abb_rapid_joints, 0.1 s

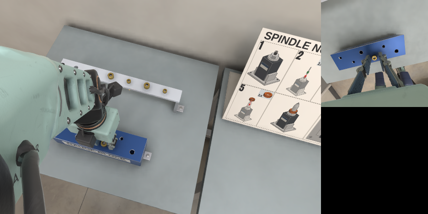R joints -11 31 16 121 -16 30 25, 402 171 82, 0 0 -100, 24 -97 0, 30. Torso joints 382. Base. Camera 299 -10 703, 39 15 -91, 49 -87 7
MoveAbsJ [-11.1,31.0,15.9,120.9,-16.2,30.2,24.9], vmax, fine, tool0;
g_MoveTo 29.6;
Set_torso [382.2];
Set_base [0.0,0.0,0.0];

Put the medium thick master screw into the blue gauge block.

MoveAbsJ [-11.1,30.6,16.0,120.9,-16.0,30.6,24.9], vmax, fine, tool0;
Set_base [0.0,-0.2,0.0];
